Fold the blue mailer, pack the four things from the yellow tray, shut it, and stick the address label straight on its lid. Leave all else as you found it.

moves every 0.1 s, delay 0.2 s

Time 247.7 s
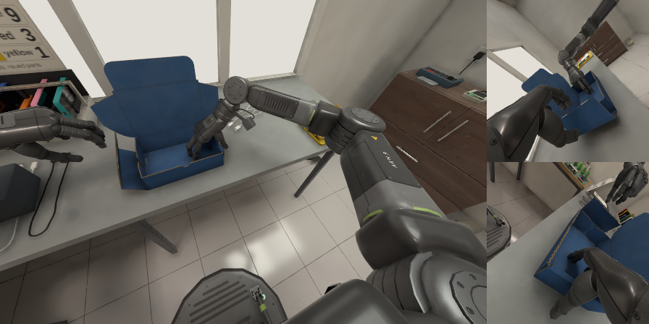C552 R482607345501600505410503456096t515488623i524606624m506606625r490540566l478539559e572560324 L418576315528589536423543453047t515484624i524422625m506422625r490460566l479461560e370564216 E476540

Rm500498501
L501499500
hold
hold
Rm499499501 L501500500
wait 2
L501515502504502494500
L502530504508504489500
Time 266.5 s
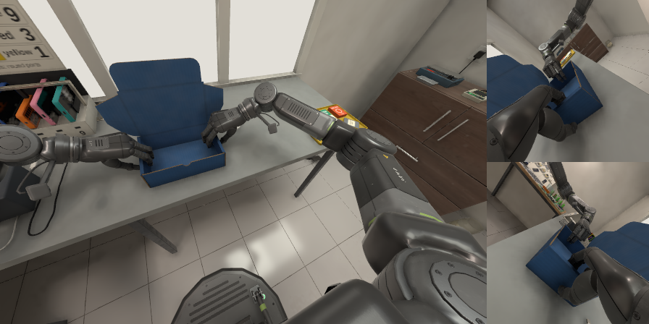C552 R486602351459591500419464455027t515526625i524568626m506568626r490539565l478539559e583570318 L435602326525593527413534464023t515472625i523434625m506434625r491460566l479461560e376571234 E476540

R497518498t500503499 L499501501499500501500
R498512498497499495500 L499497501499500502500r500500501
R498504497498500494500 L500493501498500504500r500500501
R499494497499500491500 L500486501497499506500
R500485497501500490500t500499501r499501507e495480506 L500479500496499508500
R501471497503501489500t500498501r499501505 L500467498495498509500
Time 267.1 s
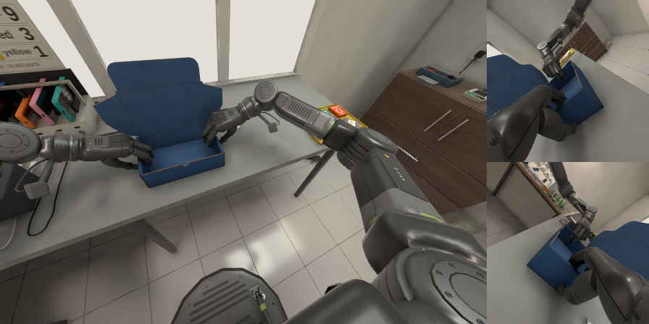C552 R486601350461592500418465455025t515528624i524568626m506568626r491540569l479539559e583569318 L435601325523594526413532463023t515472625i523434625m506434625r490460566l479461560e376569235 E476540

R502459498505502489500r500499497 L501459497495498510500
R503455498505502489500t500499500r500499494 L501459497496499509500
R502459500504501490500r500499493 L501467499496499508500
R501473500 L500480500
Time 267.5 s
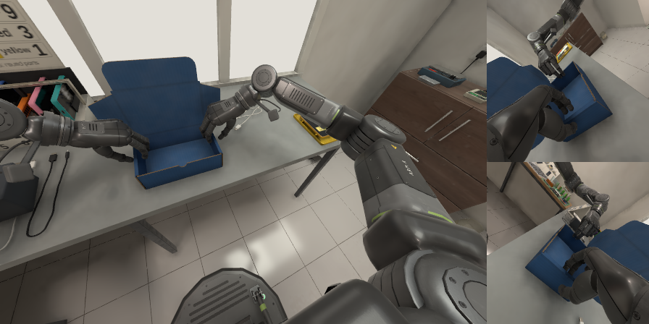C552 R487593349474596503413478456026t515527625i524568626m506568626r490540576l479539559e583561319 L435591324512597521411520460023t515472625i523434625m506434625r490459567l479461560e376560237 E476540

R500488500501500497500r500500498
Rr500500498 L500499499
R500499499
Rr500500498
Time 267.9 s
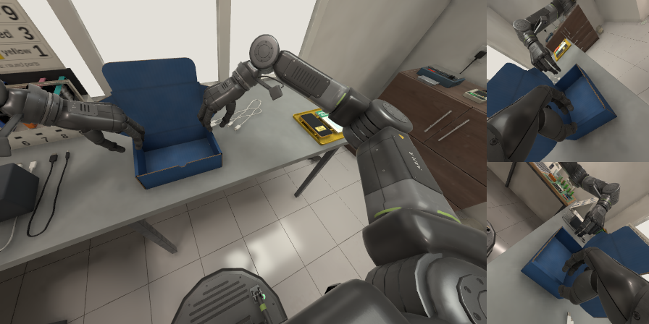C552 R488582350483598506411487456027t515526625i524568626m506568626r490539569l479539559e580554321 L435582324505598517410512459023t515472625i523434625m506434625r490459567l479461560e377554241 E476540

hold
Rr500501499
Rr500501499
R500501499 L499500499
hold
R500500499 L500500499
hold
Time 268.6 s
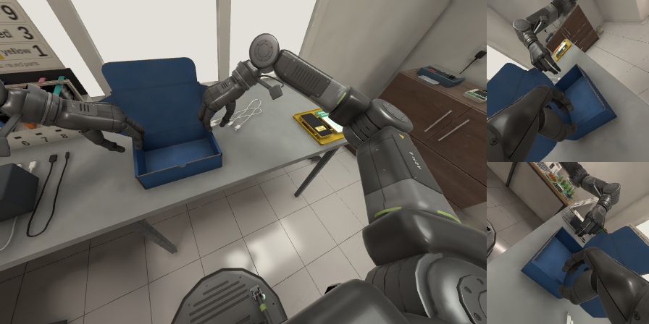C552 R488582349483598507411488456027t515526625i524568626m506568626r490540566l479539559e580554321 L434582324505598518410512459023t515472625i523434625m506434625r490459567l479461560e377554240 E476540

hold
R520499506500501499500t500495500i500505500m500505500e510497496 L483496487500494499500t500506499i500494500m500495500e490497480
R540499513499501498500t500489500i500510500m500510500e521496492 L465492475500487497500t500511499i500489500m500490500e483496460
R555499518499501497500t500484500i500515500m500515500 L451488467501482495500t500516500i500484500m500485500e479496444
R556499516499501497500t500482500i500517500m500517500 L452488466501482495500t500517500i500484500m500484500
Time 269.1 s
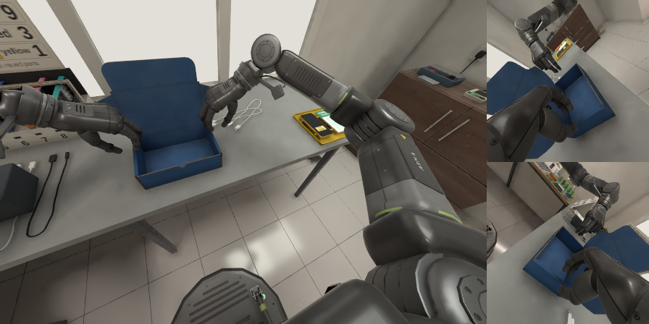C552 R492582351484598507411488456031t515524625i524570626m506570626r490540566l479539559e581553320 L431582322505598518412513455029t515475624i523431625m506431625r490459567l479461560e376554239 E476540

R557500515499501496500t500482500i500518500m500518500 L451490467500482495500i500489500
R557500515498501496500t500487500 L452490467500482495500m500494500
R557501513 L451490467500482495500
R557501513498501497500e519496489 L451489467500482495500
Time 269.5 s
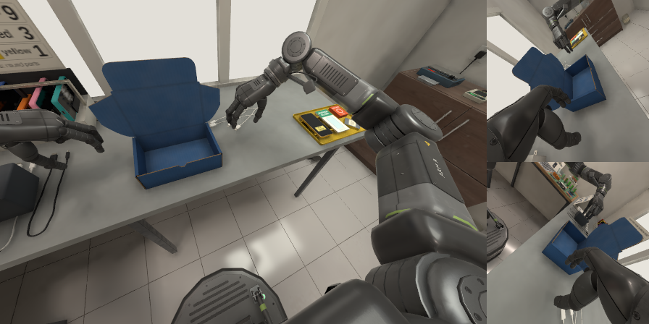C552 R513582357488599505410491458074t515503625i524592626m506591626r490540566l479539559e592553316 L413578311507598520426518436064t515492624i524414625m506414625r490459567l479461560e369553218 E476540

R557500512499501497500 L452489467500482495500
R557499513499501496500 L452489467500482495500
R558500513499501496500 L452490467500482495500
R557501513498501496500 L454489469500483495500
